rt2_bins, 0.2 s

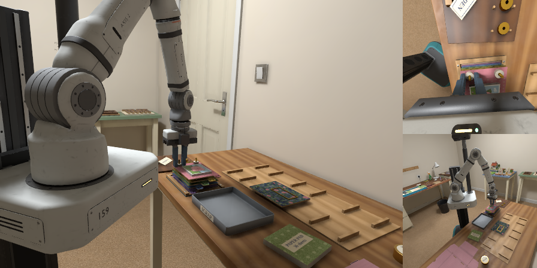R 132 402 62, 0 0 -100, 69 73 0, 19. Base. Camera 477 -403 363, -31 93 -22, 94 32 4

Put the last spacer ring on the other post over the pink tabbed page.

0 128 128 128 128 128 128 146 128 128 128
